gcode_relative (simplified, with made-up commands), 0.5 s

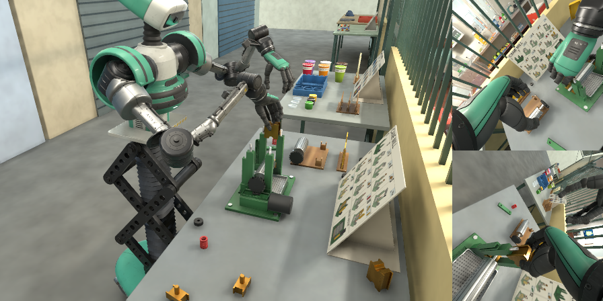R 440 79 236, 37 2 -93, -7 100 0, 24, tips 15 27 124, 21 66 125, 4 65 126, -12 65 122, -28 63 109. L 422 221 335, 1 -1 -100, -94 34 -1, 62, tips 15 -8 124, 21 -86 126, 4 -85 126, -12 -86 122, -28 -90 109. Base. Camera 708 -1060 706, -32 84 -44, 93 36 -1

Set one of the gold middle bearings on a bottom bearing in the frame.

T1 G91 G1 X0.7 Y0.1 Z-25.3 A0.6 B-1.6 C-0.8 S8.2
T2 G91 G1 X0.0 Y0.0 Z0.0 A0.0 B0.0 C0.0 S62.3
